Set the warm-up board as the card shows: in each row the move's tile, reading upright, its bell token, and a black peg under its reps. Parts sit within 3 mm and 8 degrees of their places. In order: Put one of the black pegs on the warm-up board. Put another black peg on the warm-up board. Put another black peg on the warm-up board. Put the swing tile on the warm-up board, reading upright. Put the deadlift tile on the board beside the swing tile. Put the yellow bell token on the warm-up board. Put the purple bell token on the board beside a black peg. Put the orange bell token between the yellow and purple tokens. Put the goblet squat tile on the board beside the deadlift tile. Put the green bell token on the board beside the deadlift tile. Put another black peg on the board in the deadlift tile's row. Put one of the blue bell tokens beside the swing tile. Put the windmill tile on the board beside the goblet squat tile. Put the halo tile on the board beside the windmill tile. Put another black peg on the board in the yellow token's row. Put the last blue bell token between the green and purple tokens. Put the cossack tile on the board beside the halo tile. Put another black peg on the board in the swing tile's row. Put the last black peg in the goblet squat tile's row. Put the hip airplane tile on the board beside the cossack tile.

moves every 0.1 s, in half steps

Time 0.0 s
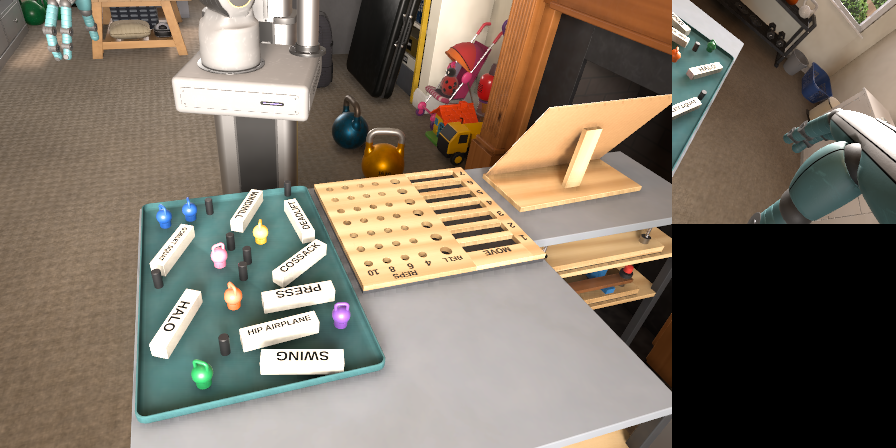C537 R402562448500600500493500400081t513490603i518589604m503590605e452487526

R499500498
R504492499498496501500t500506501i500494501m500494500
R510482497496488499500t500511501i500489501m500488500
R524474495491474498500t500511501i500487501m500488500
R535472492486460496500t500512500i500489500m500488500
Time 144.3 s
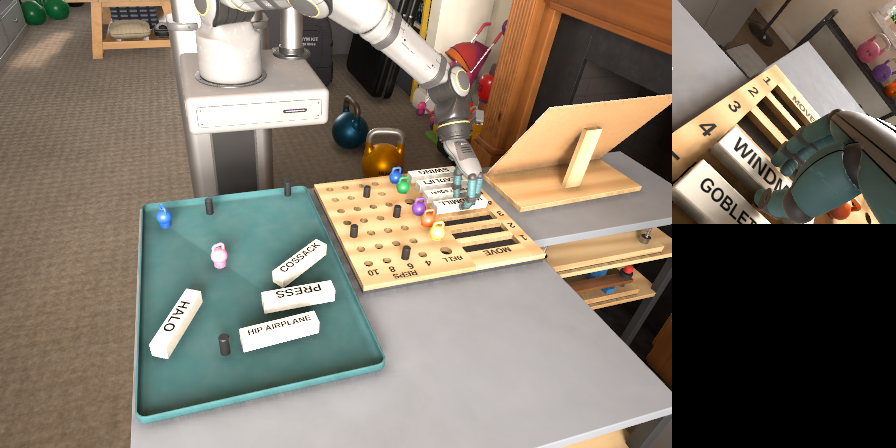C537 R569628447499600498530499405025t513521605i517557606m504558606e495537459

R499500498t500497500i500503500m500503500
hold
hold
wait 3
R496482499
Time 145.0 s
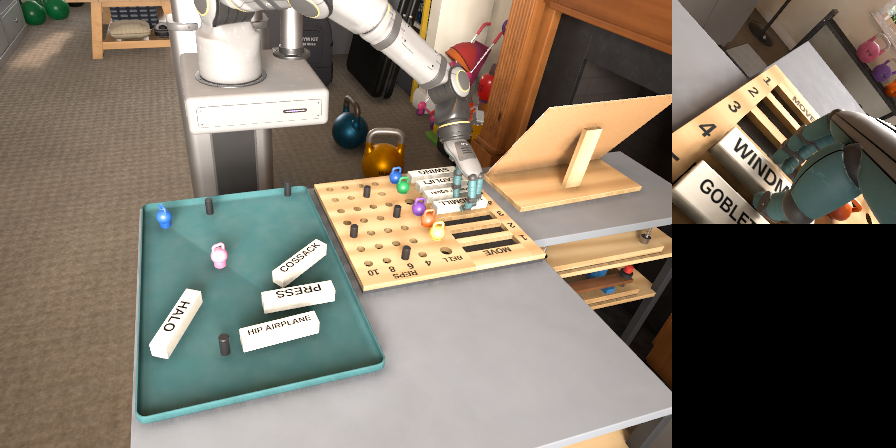C537 R570628446499600498530499405029t513518604i517560606m504561606e495537459

R490464495500498500500t500498500i500502500m500502500e483480490
R469450480500492500500
R443448462500484500500
R415454443500478500500
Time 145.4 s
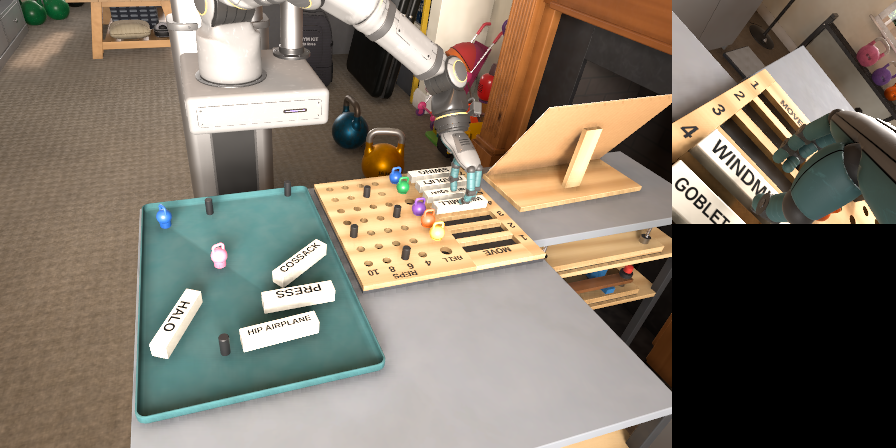C537 R566622444499600498533498406033t513517604i517562606m504562606e490532457

R393464433500472500500
R380472424500470500500e382432468
R373478422502468501500e377438477
R373482420502468501500e380446487
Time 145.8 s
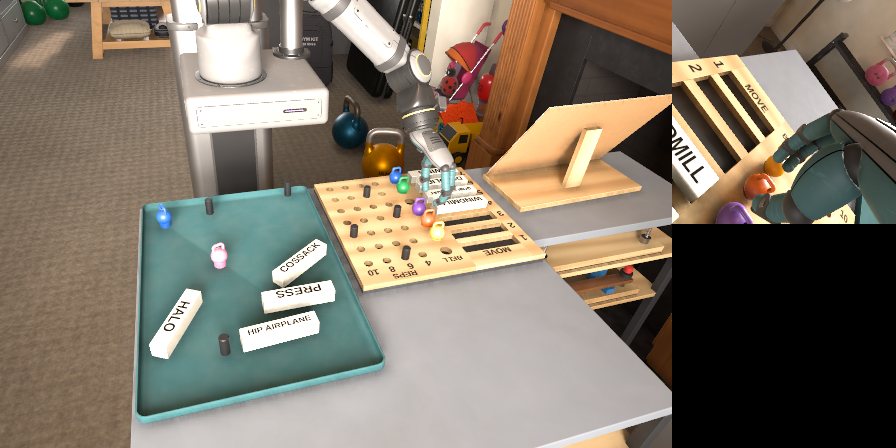C537 R549617433500600498547498412033t513517604i517562606m504562606e473522452

R373484420502468501500e385450498
R373488422500468500500e392456506
R373490420500468500500e400464512
R373494420500468500500e409470516
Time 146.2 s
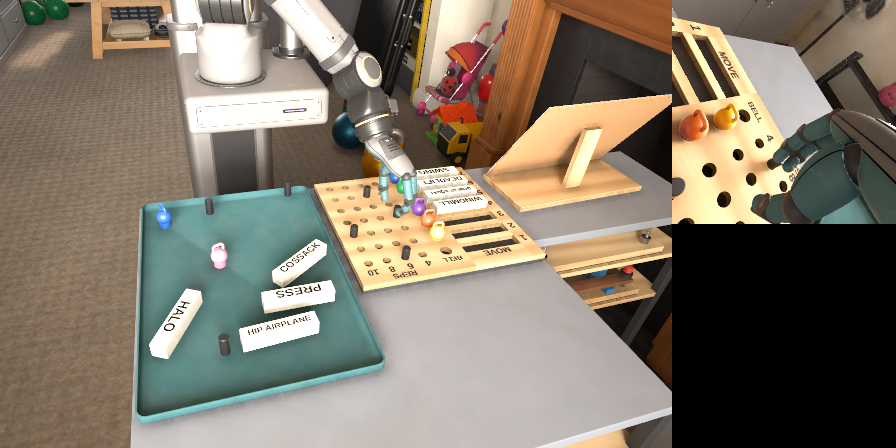C537 R530615421500600498562499422033t513517604i517562606m504562606e456514452

R373494420502468499500e422474518
R373494420502468499500e440476522
R373496420500468500500
R373496420500468500500
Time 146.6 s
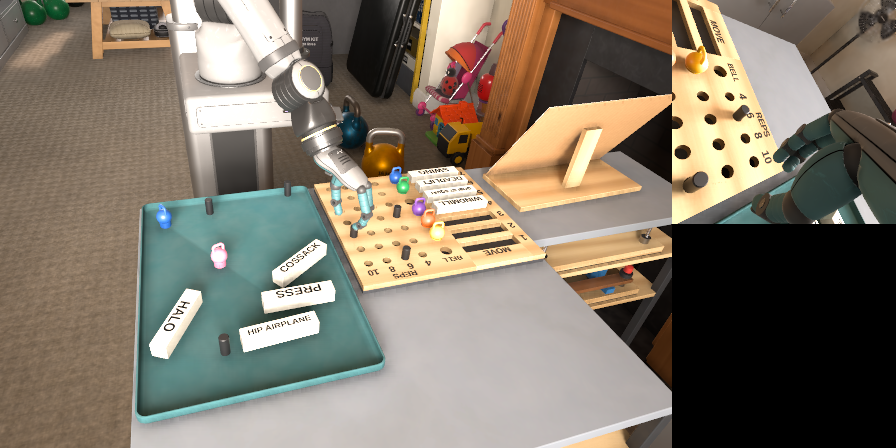C537 R510614408500600499575499434033t513517604i517562606m504562606e445511455

R375498420500468500500
R375500420501468502500
R375502420502468501500
R373504422502468501500e481532476
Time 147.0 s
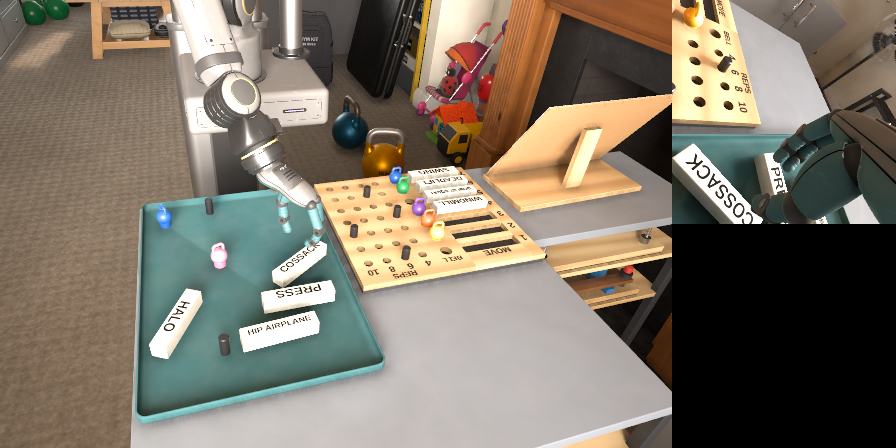C537 R491614396500600499585499448033t513517604i517562606m504562606e441511455

R373504422502466499500e477544471
R373508422500466500500
R375510422500468500500
R378514425501470502500
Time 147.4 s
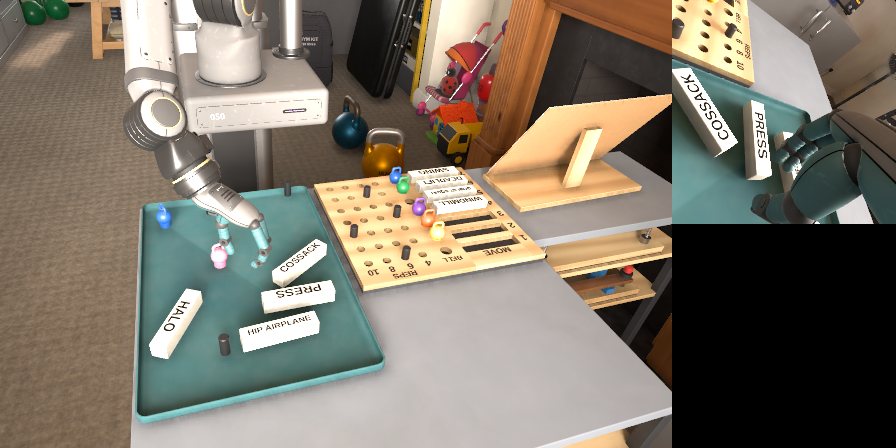C537 R471615383501600499593499464033t513517604i517562606m504562606e437519450

R388518430501472502500
R407522444501476502500
R429526456500482500500
R457520473
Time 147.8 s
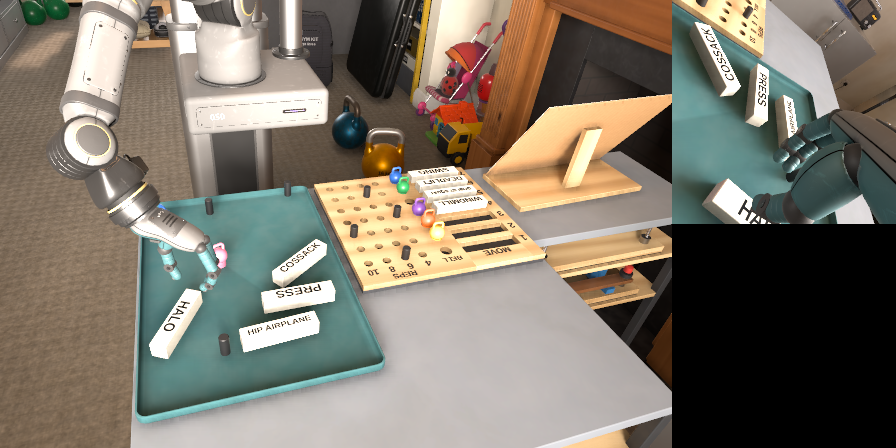C537 R456618374500600500597500477033t513517604i517562606m504562606e434533444

R477512486
R492504494498498501500
hold
hold
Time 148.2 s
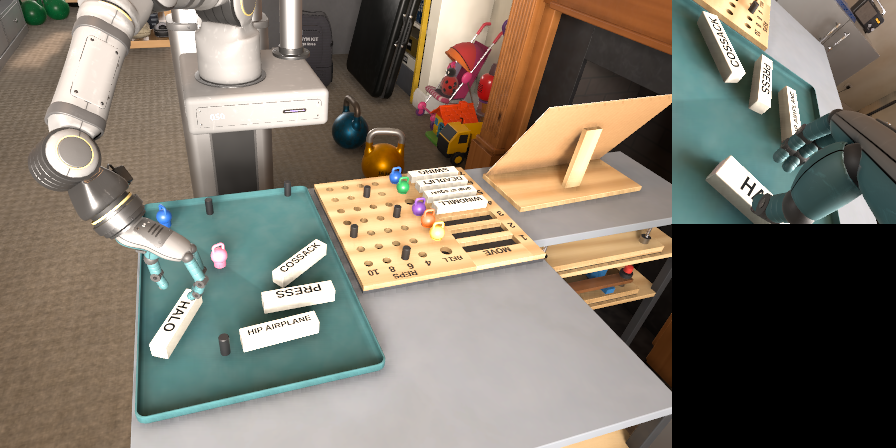C537 R453620372500600500598500479033t513517604i517562606m504562606e433537443

hold
R500498500
hold
hold
R501498502
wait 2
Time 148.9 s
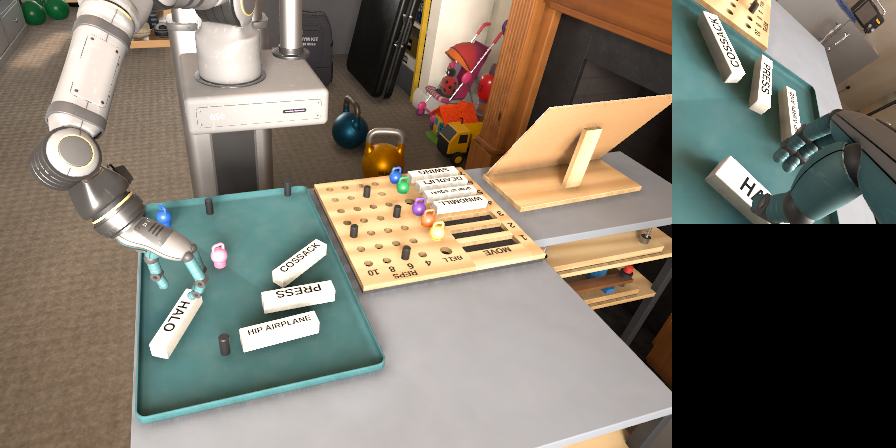C537 R453620372500600499598500479033t513517604i517562606m504562606e433536443

hold
R500512500
R500524500502500501500
R500540500
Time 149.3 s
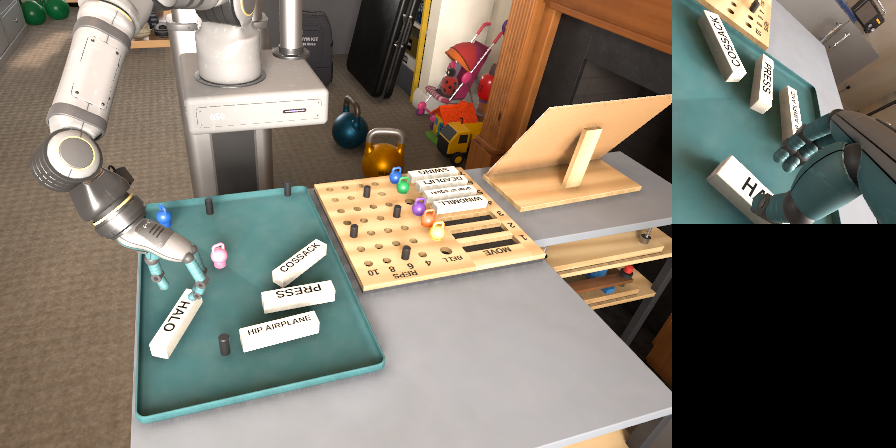C537 R453621372500600500598500479033t513517604i517562606m504562606e433537443

R500548500
R500546500
R500538500t500503500i501496500m500496500
R500524500t500506500i501494500m500494500
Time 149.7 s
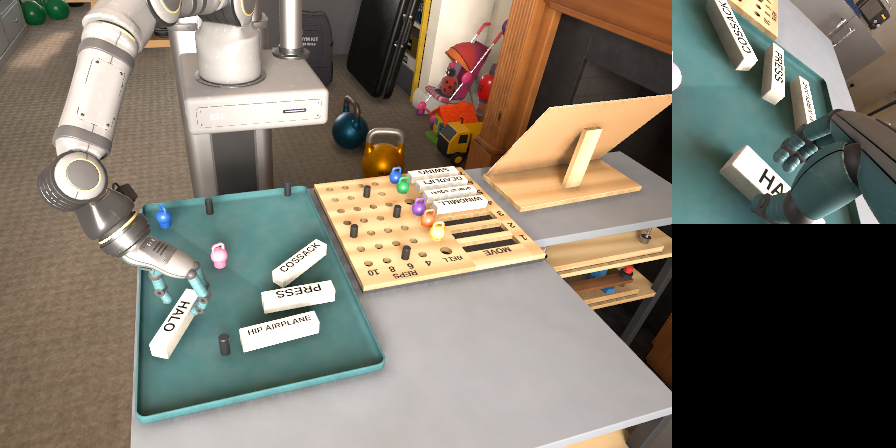C537 R453628372500600501598500479032t513517604i517561606m504562606e433543442

R500514500i500494500m500494500
Rt500505500i500494500m500494500
Rt500504500i500494500m500494500
Rt500501499i500498499m500498499
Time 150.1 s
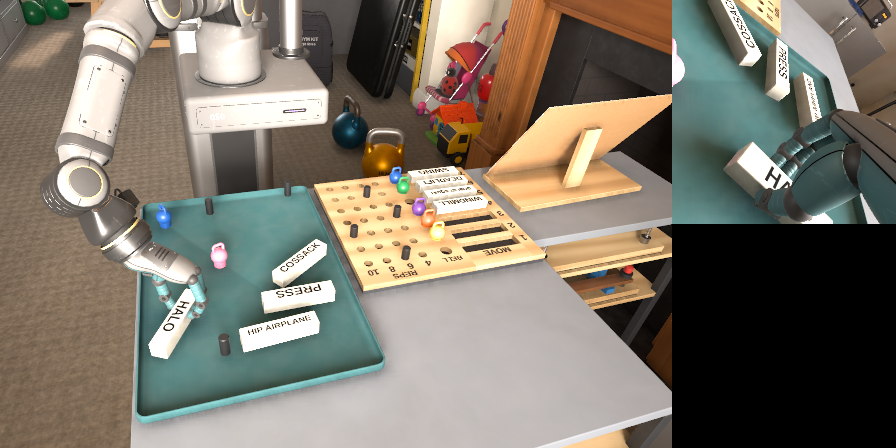C537 R453630372500600500598500479021t513521605i518555606m504555606e433544442

Rt500507498i500496498m500498498
Rt501512497i499494498m500497498
R500500500t501513497i499493498
R502498499m500496499
R507484502500502500500i500492498
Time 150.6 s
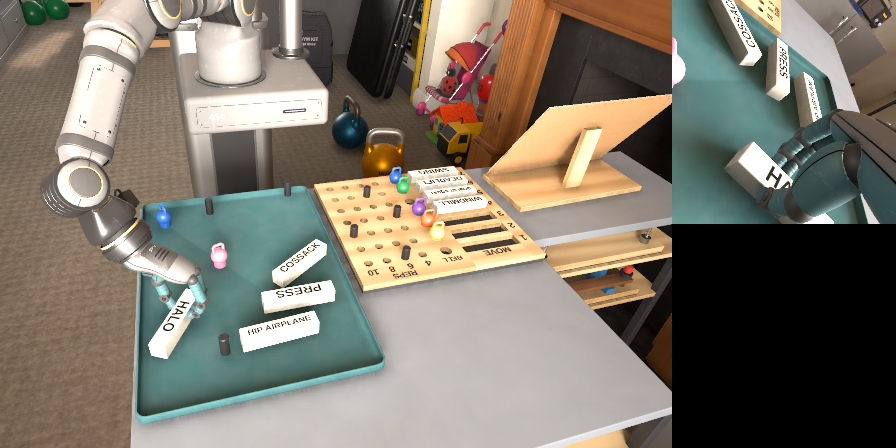C537 R453630372500600501598500479020t513523604i517555605m504555605e433544442

R517468510500504500500
R540452522500510500500
R564444535500516500500
R591444549500522500500
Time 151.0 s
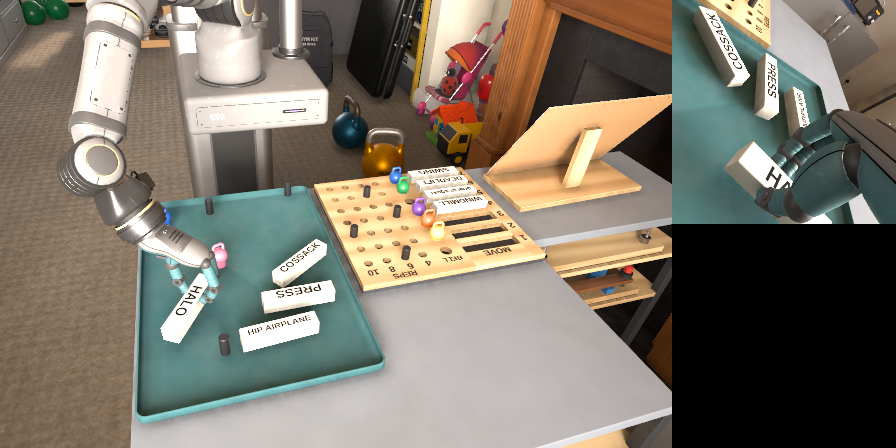C537 R460623375500600500597500474020t513522604i518554605m504555605e434535443

R611450559500526500500
R622458569500530500500
R627466571500532500500
R629472573500532500500
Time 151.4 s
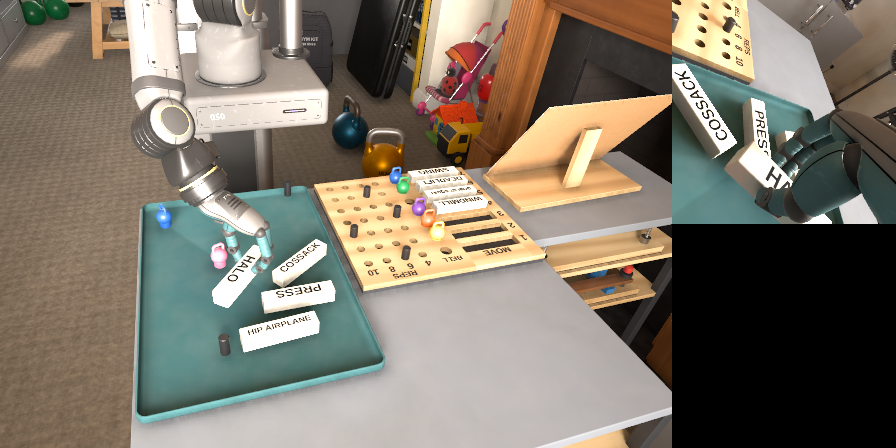C537 R478617385500600500591500459020t513522604i518554605m504555605e439519449

R629476573502532499500
R632480574502532499500
R629484573502532499500
R629486573500532500500
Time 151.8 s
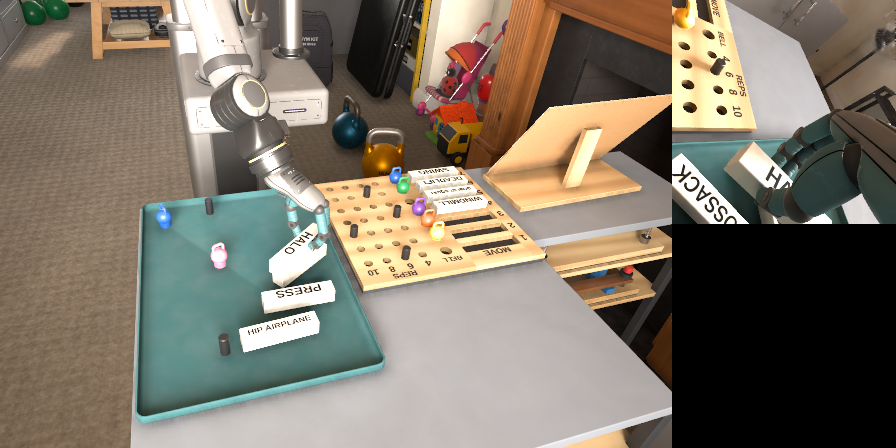C537 R499614396500600501582501443020t513522604i518554605m504555605e446511454

R629488573499532498500
R631490572499532498500
R631492572500532500500e581488520
R631494572500532500500e590492522
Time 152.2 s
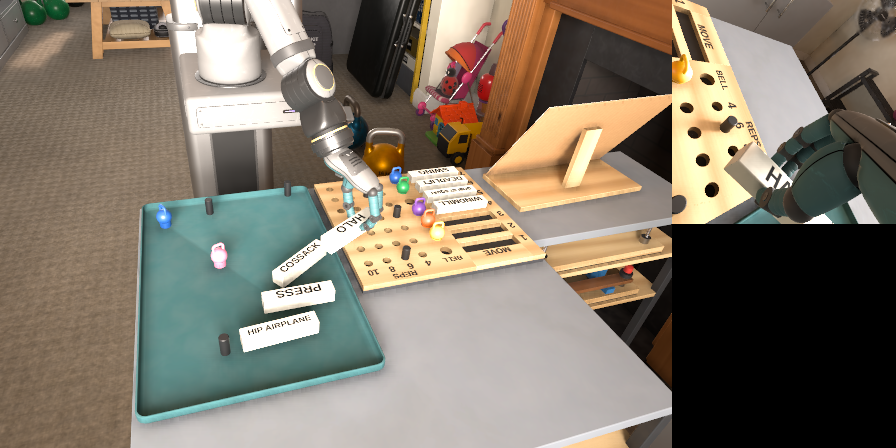C537 R519612407501600500571500430020t513522604i518554605m504555605e457508457

R631494572500532500500e592500523
R631496572500532500500e589510520
R631498572500534500500e588522516
R631500572500534500500e587532512
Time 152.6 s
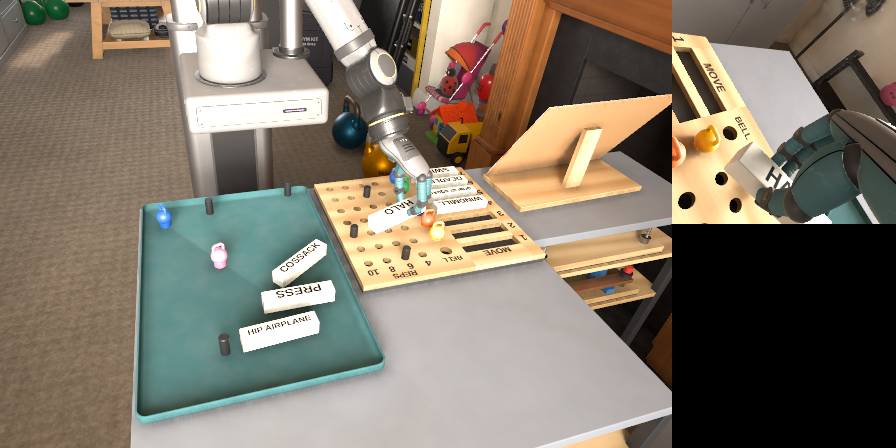C537 R540612418500600500558500418020t513522604i518554605m504555605e471509461

R631502572500534500500e587542512
R631506572500532500500
R629508573500532500500
R627514571500532500500
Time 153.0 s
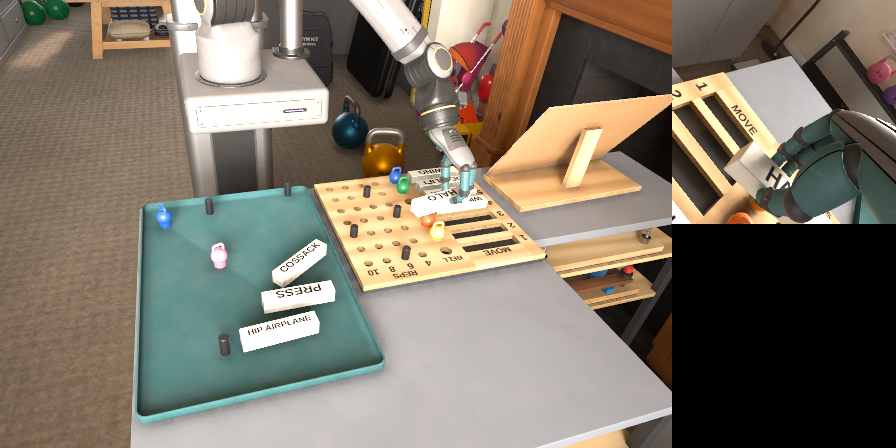C537 R561613430500600500542500409020t513522604i518554605m504555605e484516463

R619520567500530500500
R595534556500524500500
R566544539498516501500
R535544521
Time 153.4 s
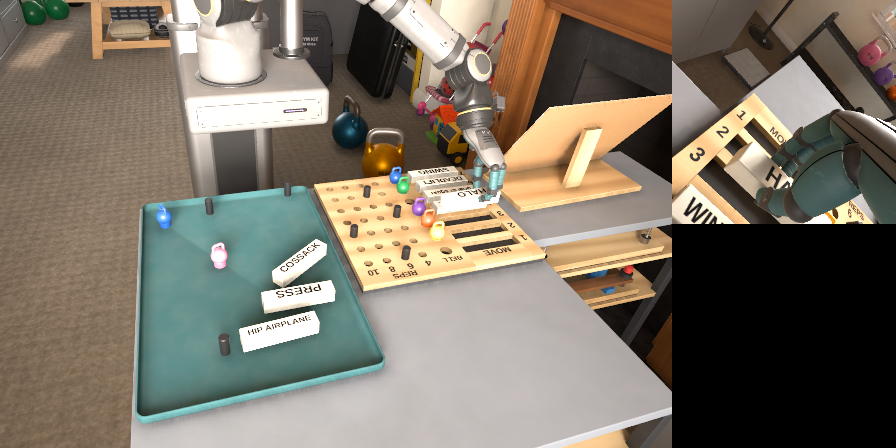C537 R576618438499600500530500405020t513522604i518554605m504555605e498528467

R515536508499504498500
R504522501499502498500
hold
hold
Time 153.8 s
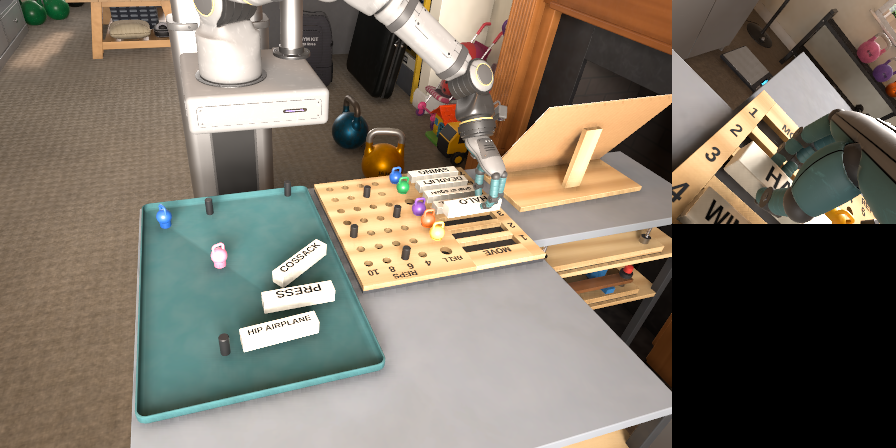C537 R577622439500600500529500404020t513522604i518554605m504555605e501532468

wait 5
R498498499
hold
hold
R498506499499500502500
R499514498500500506500
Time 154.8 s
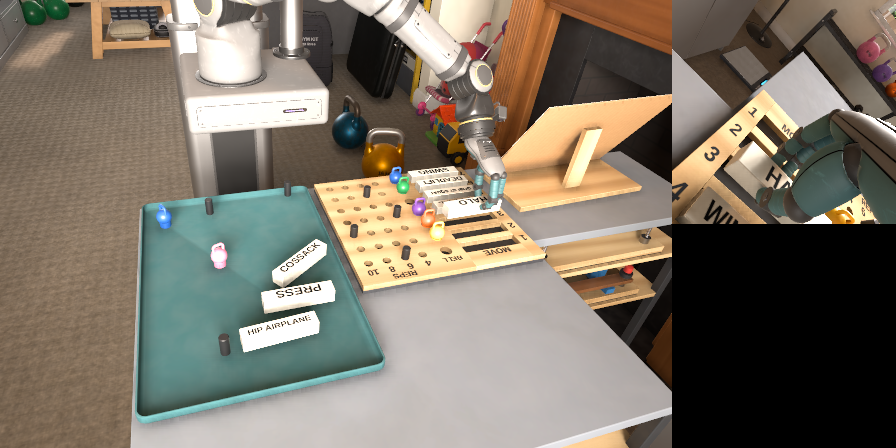C537 R577623438500600500529500404020t513522604i518554605m504555605e501533468

R499518498
R499518498
R499514498
R498512499
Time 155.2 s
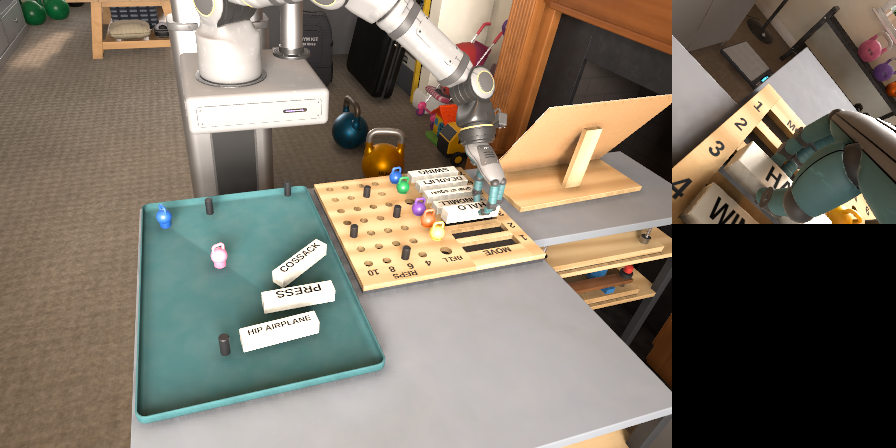C537 R577626438497600500529501404020t513522604i518554605m504555605e502535468

R498510501
R498508501
R498508501
R499506498
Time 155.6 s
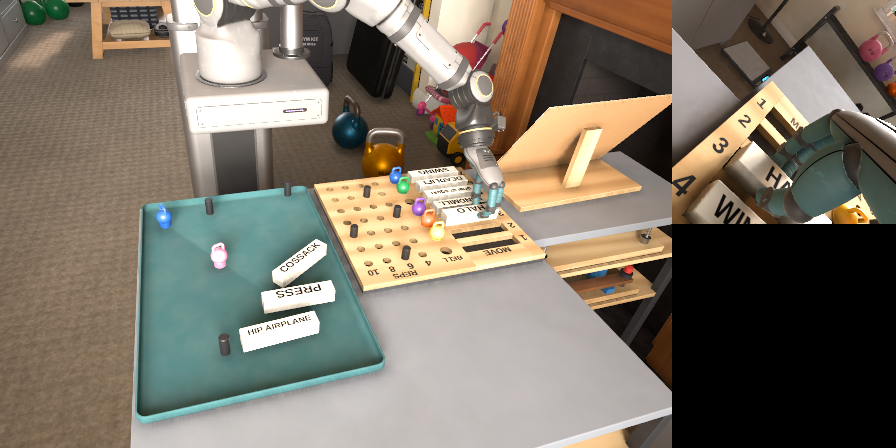C537 R577627438497600500529500404020t513522604i518554605m504555605e502536468

R499504498
hold
R498500501
hold
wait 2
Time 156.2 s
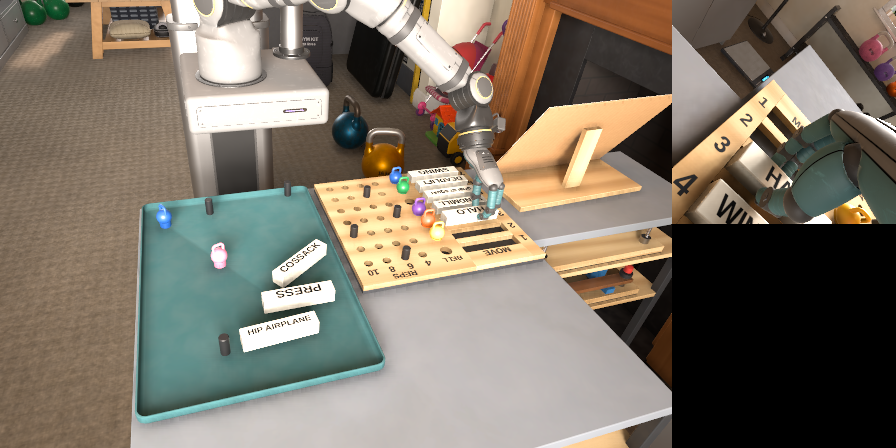C537 R577628438497600500529500404020t513522604i518554605m504555605e502537468

Rt501509498i500494499m500497499
Rt500503500i500498500m500499500
Rt500499500i500501500m500501500
Rt500499500m500501500
